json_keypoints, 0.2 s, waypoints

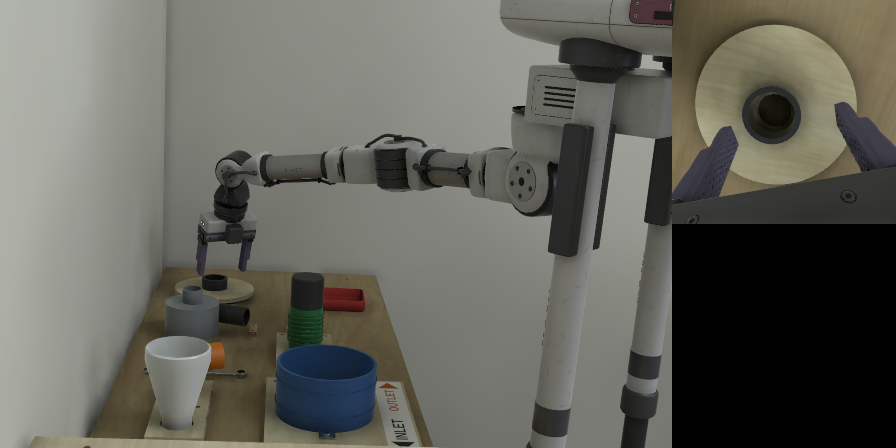R 988 -27 65, 23 -8 -97, -34 -94 0, 84. Base. Camera -445 1317 613, 63 -75 -22, -76 -65 6
{"arm": {"points": [960.8, -17.6, 181.4, 1006.2, 21.5, 65.1, 970.6, -76.3, 64.9]}, "base": [0.0, 0.0, 0.000]}

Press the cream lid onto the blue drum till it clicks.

{"arm": {"points": [973.4, -12.4, 181.4, 1018.7, 26.7, 65.1, 983.2, -71.0, 64.9]}}
